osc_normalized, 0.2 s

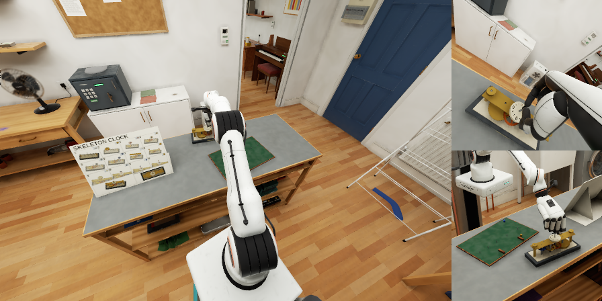R 862 -246 125, 0 -1 -100, 97 -26 0, 0, tips 24 52 155, 26 78 157, 9 64 89, -14 60 79, -31 60 72. Camera 12 113 783, 60 -36 -72, -52 -86 0

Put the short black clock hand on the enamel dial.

[0.002, 0.003, -0.025, 0.000, 0.000, 0.000, 1.00, 0.000, 0.000, 0.000, 0.000, 0.000, 0.000, 0.000, 0.000, 0.000, 0.000, 0.000, 0.000, 0.000, 0.000, 0.000]
